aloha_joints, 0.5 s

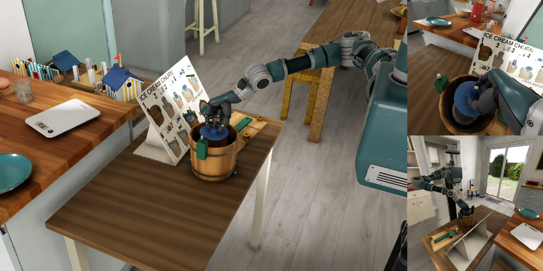R joints 63 70 -81 107 61 -35 56, 550 -215 173, 2 39 -92, 100 -1 2, 11, tips 16 29 124, 16 65 125, 6 45 63, -10 43 56, -22 42 51. Torso joints 761. Base. Camera 136 805 890, 34 -75 -56, -91 -42 2
[1.103, 1.215, -1.417, 1.870, 1.066, -0.617, 0.969, 0.12, 0.016, 0.029, 0.124, 0.016, 0.065, 0.125, 0.006, 0.045, 0.063, -0.010, 0.043, 0.056, -0.022, 0.042, 0.051, 0.761, 0.000, 0.000, 0.000]

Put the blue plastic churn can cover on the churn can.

[1.100, 1.213, -1.419, 1.858, 1.074, -0.609, 0.957, 0.00, 0.018, 0.043, 0.121, 0.017, 0.053, 0.121, 0.006, 0.045, 0.063, -0.010, 0.043, 0.056, -0.022, 0.042, 0.051, 0.761, 0.000, 0.000, 0.000]
